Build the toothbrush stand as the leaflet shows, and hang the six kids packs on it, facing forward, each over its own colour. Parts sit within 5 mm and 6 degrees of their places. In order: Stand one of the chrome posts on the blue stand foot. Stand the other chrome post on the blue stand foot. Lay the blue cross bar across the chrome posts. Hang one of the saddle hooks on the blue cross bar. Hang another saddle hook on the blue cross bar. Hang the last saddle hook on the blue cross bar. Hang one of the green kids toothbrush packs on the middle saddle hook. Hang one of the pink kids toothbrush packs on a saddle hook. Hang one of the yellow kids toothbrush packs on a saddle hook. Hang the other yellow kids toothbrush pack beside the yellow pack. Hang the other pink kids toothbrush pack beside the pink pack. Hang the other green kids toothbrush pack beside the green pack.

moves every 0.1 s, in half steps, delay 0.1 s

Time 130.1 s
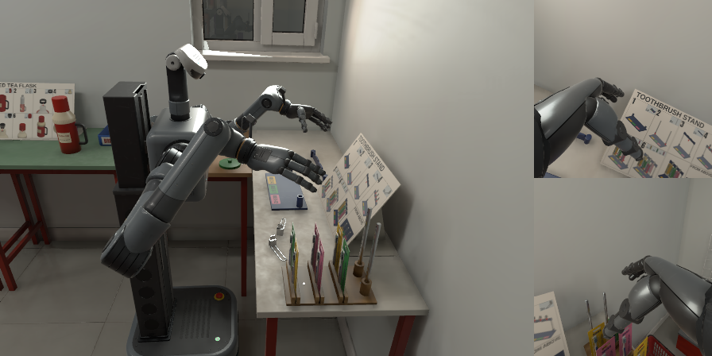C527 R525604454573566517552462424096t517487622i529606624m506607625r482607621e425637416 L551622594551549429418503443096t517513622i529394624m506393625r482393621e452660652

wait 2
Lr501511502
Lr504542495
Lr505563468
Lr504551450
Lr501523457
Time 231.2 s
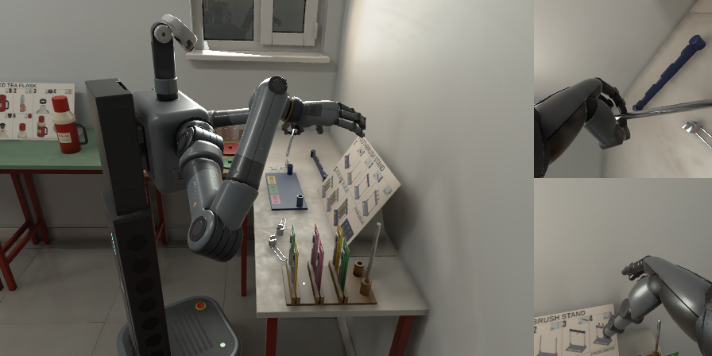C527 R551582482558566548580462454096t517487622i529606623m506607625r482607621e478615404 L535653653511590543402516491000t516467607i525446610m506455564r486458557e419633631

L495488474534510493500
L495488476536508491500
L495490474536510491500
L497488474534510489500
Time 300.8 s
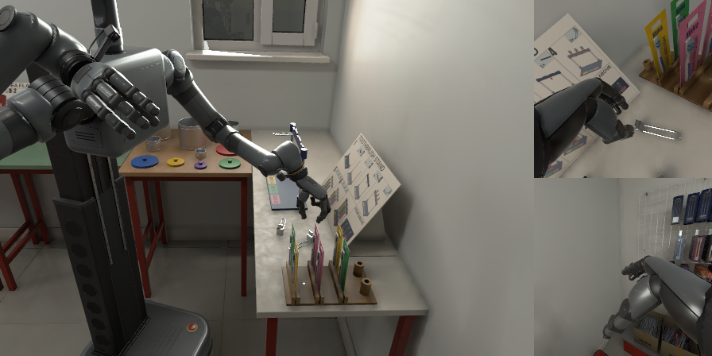C527 R455548390575566490521462410096t517487622i529606623m506607625r482607621e348580391 L541666502498599487402500519032t517477623i526429625m506429625r487460567e454622578

L496500502486428497500
L496502500486430495500
L496508500490432494500
L498514500490436494500
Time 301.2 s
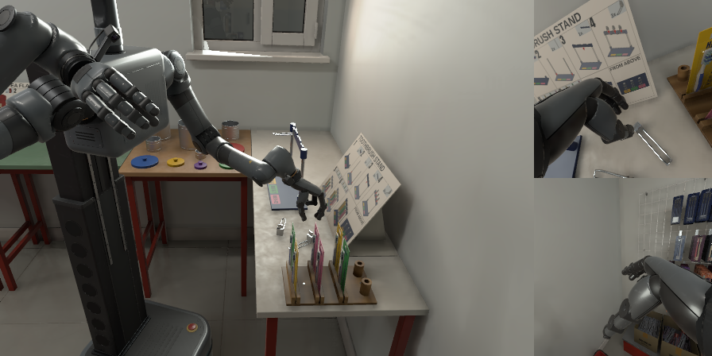C527 R455548390575566490521462410096t517487622i529606623m506607625r482607621e348580391 L541665503508597477406500465032t517477623i526429625m506429625r487460567e447629566

L500522498492452496500e501502466
L500526496496468496500e514494489
L502518500e512494498
L500508502500496500500e504498500
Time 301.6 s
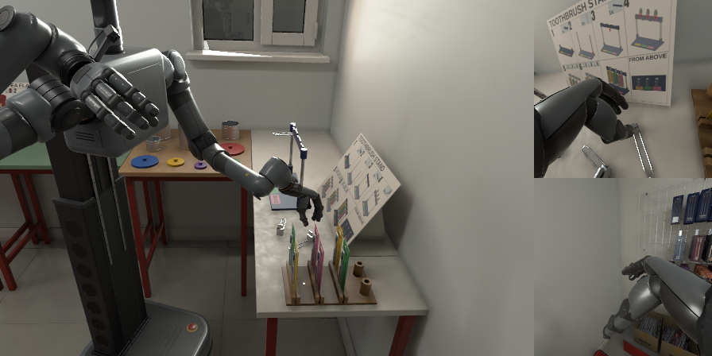C527 R455548390575566490521462410096t517487622i529606623m506607625r482607621e347580391 L541669502520595477425500434032t517477623i526429625m506429625r487460567e446630559

L500500500
hold
hold
hold
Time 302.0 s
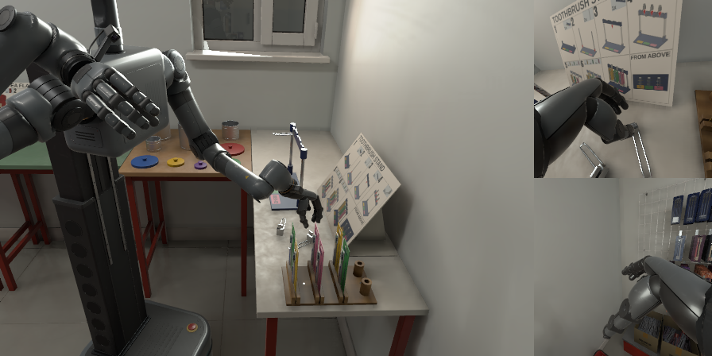C527 R455548390575566490521462410096t517487622i529606623m506607625r482607621e347580391 L542670503521595477427500432032t517477623i526429625m506429625r487460567e447630559

L500514502500512500500t500495500i499506500m500505500
L500530504500522500500
L500546502500518500500i499507499m500505500
L504554498500510500500t500496500i499507499m500505500
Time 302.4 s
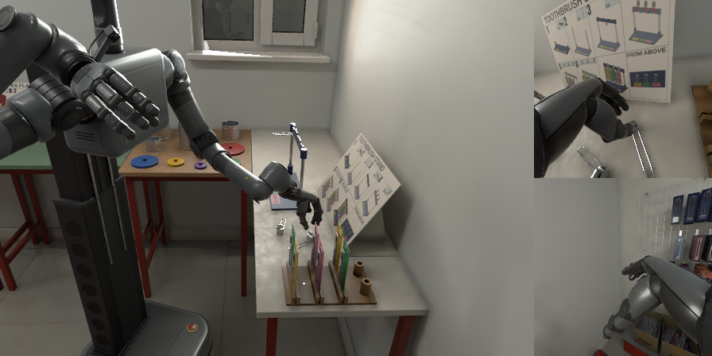C527 R455548390575566490521462410096t517487622i529606623m506607625r482607621e347580391 L542673503519595476421500438024t517474623i525433625m506433625r487460567e446630561

L504552494m500505500
L502540494t500497500i500504500m500505500
L502522498t500496500i500504500m500505500
Lt500496500i500504500m500505500
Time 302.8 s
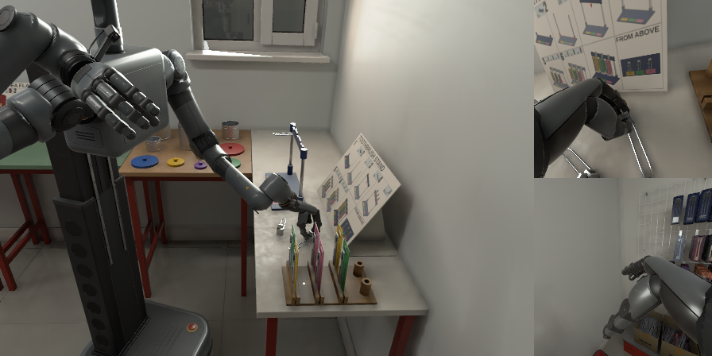C527 R455548390575566490521462410096t517487622i529606623m506607625r482607621e347580391 L542684502518595475418500442014t517470623i525440624m506439625r487460567e446630560

Lt500498500i500504500m500505500
Li500501500m500501500
Lt501484495i499506497m500506496r500500498
Lt503470487i499513494m500512492r500500497
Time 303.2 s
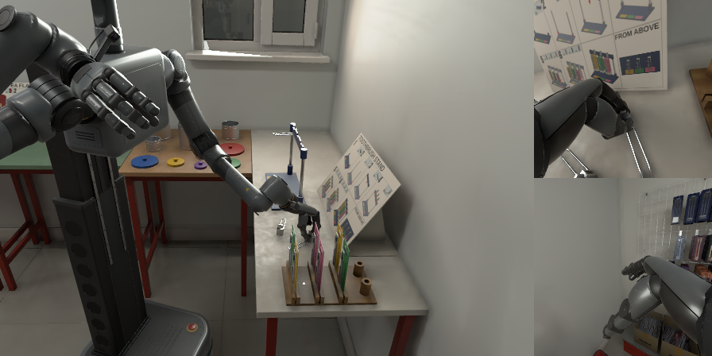C527 R455548390575566490521462410096t517487622i529606623m506607625r482607621e347580391 L542685502518595475418500442011t517469624i524443625m506443625r487460567e447630560

L500496500t505462481i499518492m500517490
L500470502i498519492r500500497
L498440504500502500500i498519491r500500497e503498518
L498420512500504500500m500518490r500500497
